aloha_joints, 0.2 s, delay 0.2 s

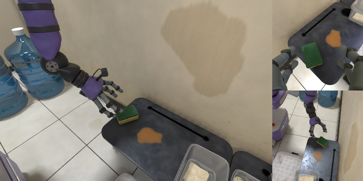R joints 0 62 -9 126 -149 44 -74, 515 -175 358, 47 -50 -73, -73 -68 -1, 96, tips 18 -56 147, 18 56 147, -18 56 147, -18 -56 147. Torso joints 177. Camera 249 -485 749, 60 48 -64, 62 -78 -1
[-0.008, 1.075, -0.160, 2.193, -2.597, 0.770, -1.294, 0.76, 0.018, -0.056, 0.147, 0.018, 0.056, 0.147, -0.018, 0.056, 0.147, -0.018, -0.056, 0.147, 0.177]

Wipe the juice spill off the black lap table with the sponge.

[-0.038, 1.168, -0.147, 2.090, -2.578, 0.753, -1.316, 0.76, 0.018, -0.057, 0.146, 0.018, 0.056, 0.147, -0.018, 0.056, 0.147, -0.018, -0.056, 0.147, 0.177]
